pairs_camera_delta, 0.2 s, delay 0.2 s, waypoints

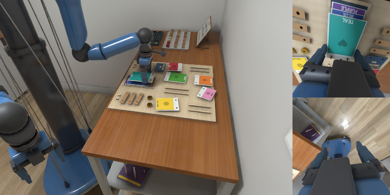R -317 219 599, 5 77 64, -75 45 -48, 94. L 4 -117 1036, 5 76 64, 23 -63 74, 89. Base. Camera 626, -5 -77 -64

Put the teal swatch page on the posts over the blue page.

R: position x=+0 y=+0 z=+0 | L: position x=+0 y=+4 z=+3 grip=-5 | base forward=+0 left=+0 turn_left=+0.0
